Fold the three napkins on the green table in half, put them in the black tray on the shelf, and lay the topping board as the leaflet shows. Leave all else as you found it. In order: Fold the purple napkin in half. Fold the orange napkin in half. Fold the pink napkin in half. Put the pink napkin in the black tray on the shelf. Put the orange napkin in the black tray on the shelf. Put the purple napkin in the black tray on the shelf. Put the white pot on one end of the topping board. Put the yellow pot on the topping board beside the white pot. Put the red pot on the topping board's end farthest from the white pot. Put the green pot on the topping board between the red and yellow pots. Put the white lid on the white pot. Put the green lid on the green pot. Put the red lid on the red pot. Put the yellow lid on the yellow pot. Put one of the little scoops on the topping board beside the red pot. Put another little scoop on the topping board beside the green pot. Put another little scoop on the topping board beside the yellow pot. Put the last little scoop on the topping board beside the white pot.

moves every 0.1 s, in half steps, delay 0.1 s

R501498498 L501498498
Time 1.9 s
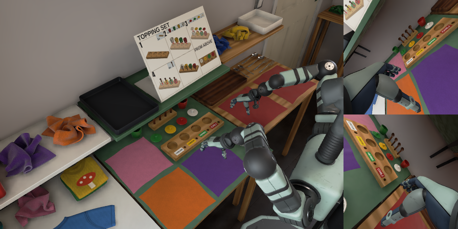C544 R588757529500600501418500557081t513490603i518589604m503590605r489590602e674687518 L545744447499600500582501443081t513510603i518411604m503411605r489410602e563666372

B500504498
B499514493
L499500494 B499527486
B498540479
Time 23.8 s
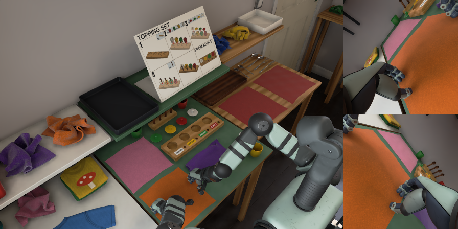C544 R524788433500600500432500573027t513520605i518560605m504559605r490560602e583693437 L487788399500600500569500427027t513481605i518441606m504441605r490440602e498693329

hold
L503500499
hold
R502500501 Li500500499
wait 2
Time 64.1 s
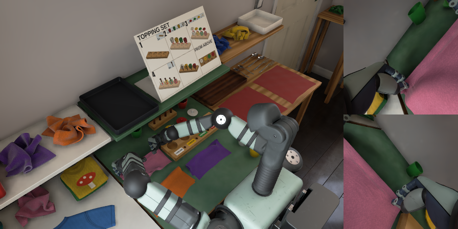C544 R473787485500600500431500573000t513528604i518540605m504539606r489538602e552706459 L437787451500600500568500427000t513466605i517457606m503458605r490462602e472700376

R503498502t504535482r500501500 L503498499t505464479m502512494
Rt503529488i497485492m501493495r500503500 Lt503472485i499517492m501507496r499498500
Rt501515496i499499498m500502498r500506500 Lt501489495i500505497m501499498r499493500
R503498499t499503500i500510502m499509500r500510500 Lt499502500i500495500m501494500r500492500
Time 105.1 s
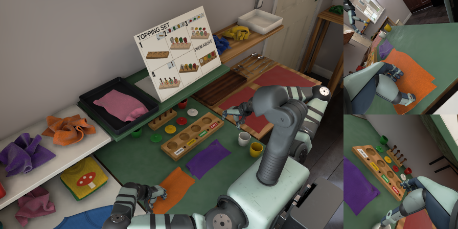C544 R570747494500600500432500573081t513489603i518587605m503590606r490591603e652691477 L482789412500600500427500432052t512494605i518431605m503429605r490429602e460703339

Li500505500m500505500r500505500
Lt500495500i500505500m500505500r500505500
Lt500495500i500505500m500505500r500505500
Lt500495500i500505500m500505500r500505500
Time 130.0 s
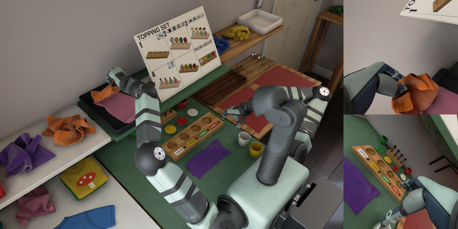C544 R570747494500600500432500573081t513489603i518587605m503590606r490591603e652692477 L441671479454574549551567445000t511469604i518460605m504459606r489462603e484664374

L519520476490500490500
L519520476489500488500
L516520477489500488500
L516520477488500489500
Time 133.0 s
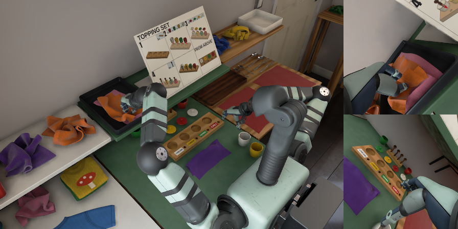C544 R570747494500600500432500573081t513489603i518587605m503590606r490591603e652692477 L457696461489599512567516428000t511467604i518456605m503455605r490455602e486662373

L498500499499500497500t501505501i499493499m500494500r500495500
L498500499t500502500i500498500m500498500r500498500
L498498499t500504500i501496500m500496500r500495500
L498498499t500502500i501499501m500499500r500498500
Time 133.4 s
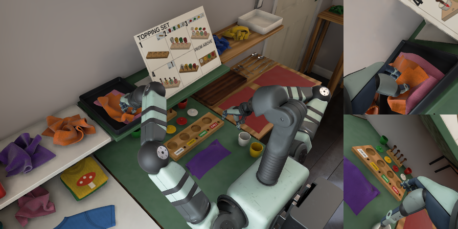C544 R570747494500600500432500573081t513489603i518587605m503590606r490591603e652692477 L457696462490599511567514428009t513471605i517450605m504450605r490451602e487662374

L498496499t500505500i500496500m500496500r500495500
L496494499t500502500i500499500m500499500r500499500
L497488501t500504500i500496500m500496500r500496500
L498484499t500501500i500499500m500499500r500499500
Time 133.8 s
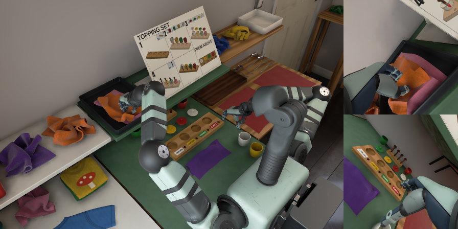C544 R570747494500600500432500573081t513489603i518587605m503590606r490591603e652692477 L456696462490599511567514428015t513475605i518447605m504447605r489447602e487662375

L499482497t500504500i500496500m500496500r500496500
L498480496t500501500i500499500m500499500r500499500
L499476494t500504500i500496500m500496500r500496500
L500472493t500501500i500499500m500499500r500499500e523484506
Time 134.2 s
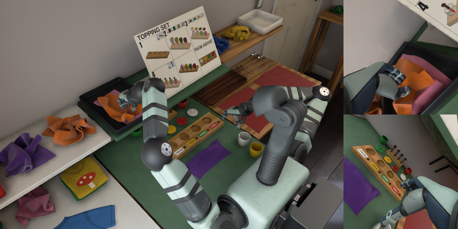C544 R570747494500600500432500573081t513489603i518587605m503590606r490591603e652692477 L456692463490599511567514427021t513477605i518444605m504444605r489444602e489661376

L500468490t500504500i500496500m500496500r500496500
L500464486t500501500i500499500m500499500r500499500
L498460482t500504500i500496500m500496500r500496500
L498456479t500501500i500499500m500499500r500499500
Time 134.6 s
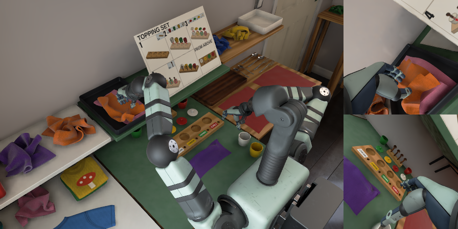C544 R570747494500600500432500573081t513489603i518587605m503590606r490591603e652692477 L456686461490599511567514428027t513480605i518441605m504441605r489441603e493658376

L499452477t500504500i500496500m500496500r500496500e530480506
L499452477t500507500i500494500m500494500r500494500e534480507
L501468484t500510500i500491500m500491500r500491500e523488509
Lt500512500i500490500m500490500r500489500e509498508
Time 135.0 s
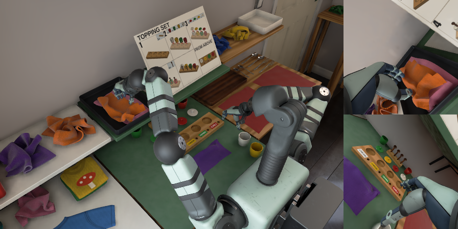C544 R570747494500600500432500573081t513489603i518587605m503590606r490591603e652692477 L455676458491599511567514428034t513484605i518437605m504437605r489437603e499654376

L498500496t500509500i500492500m500492500r500491500
hold
hold
hold
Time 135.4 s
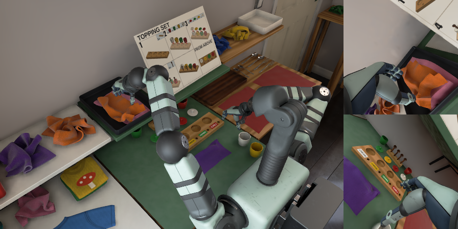C544 R570747494500600500432500573081t513489603i518587605m503590606r490591603e652692477 L455675457491599511567514428056t512495605i518426605m503426606r489426603e500654376

hold
L502498494
hold
hold
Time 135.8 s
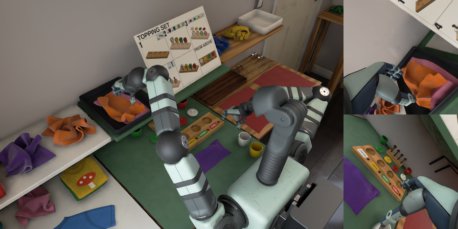C544 R570747494500600500432500573081t513489603i518587605m503590606r490591603e652692477 L456674457490599511567514428057t512496605i518426605m503426605r489425603e500654376

hold
R499496497 L501496496
R499484497e499484502 L502484497e503486509
R499466497e500468500 L502468497e503470509
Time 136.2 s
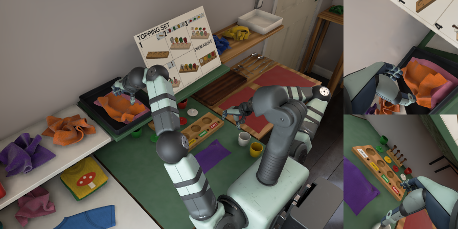C544 R570746494500600500432500573081t513489603i518587605m503590606r490591603e652692477 L456674457490599511567514427057t512496605i518426605m503426605r489425603e500653376

R501452496e500456500 L501454496500500500500e506462512
R501450496e498456499 L499452494e508462513
R499454497e500458500 L498456496e505462511
R501460498e499460502 L499462497e501462506
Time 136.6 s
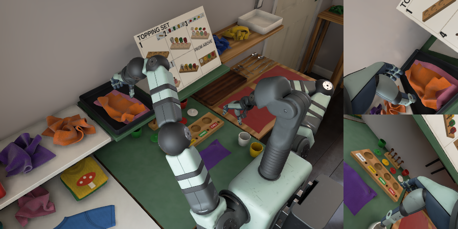C544 R570737494500600500432500573081t513489603i518587605m503590606r490591603e652684477 L456664457491599511567514427057t512496605i518426605m503426605r489425603e502646378

R501462498e499460502 L499464497e499464504
R499460497e499460502 L501460496e501462506
R501458496e499460502 L501460496e501462506
R501460496e499460502 L501462496e499462504
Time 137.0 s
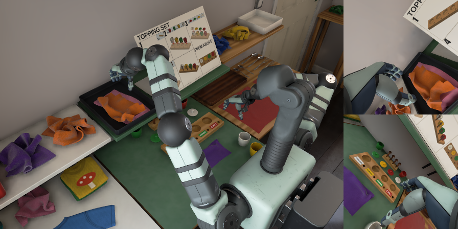C544 R570728494500600500432500573081t513489603i518587605m503590606r490591603e652675477 L456656457491599511567514427057t512496605i518426605m503426605r489425603e502638378

R499462497e499460502 L501464496e496462502
R499474497e498464503 L499474494e489462495
R499486497e499480502 L499486494e489476495
hold
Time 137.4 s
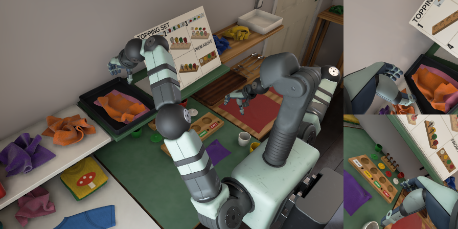C544 R570722494500600500432500573081t513489603i518587605m503590606r490591603e652667477 L456649457490599510567514427057t512496605i518426605m503426605r489425603e501629377

hold
hold
hold
L493512507504498505500t500499500i500501500m500502500r500501500
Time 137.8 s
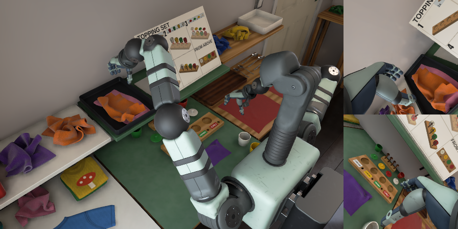C544 R570722494500600500432500573081t513489603i518587605m503590606r490591603e652667477 L456650457490599510567514427057t512496605i518426605m503426605r489425603e500628376

L485528519507498507500t500496500i500504500m500504500r500504500
L481534524510500507500i500505500m500505500
L482534522510500507500t500496500i500505500m500505500r500504500
L485534521509500508500t500496500i500505500m500505500r500504500
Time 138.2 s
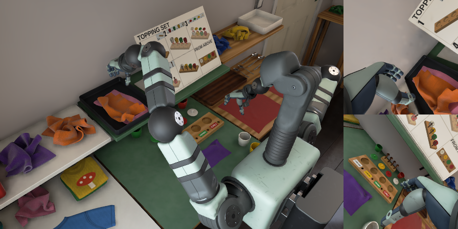C544 R570722494500600500432500573081t513489603i518587605m503590606r490591603e652667477 L452655462486598515567521429050t513493605i518430605m504430606r489428603e496630375

L487534523509500508500t500495500i500505500m500505500r500505500
L485532521510500507500i500505500m500506500r500505500
L485534521508500506500t500495500i500505500m500505500r500505500
L485534519507500507500i500505500m500506500r500505499
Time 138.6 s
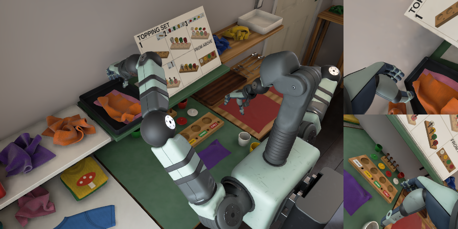C544 R570722494500600500432500573081t513489603i518587605m503590606r490591603e652667477 L449663467480596521566529431039t513488605i518436605m504436606r489434603e491634374

L485534519507500507500t500495500i500505500m500506500r500506499
L486534517507500505500t500495500i500505500m500506500r500506500
L486534517507500505500t500494500i500505500m500506500r500506500
L486534517507500505500t500492500i500506500m500505500
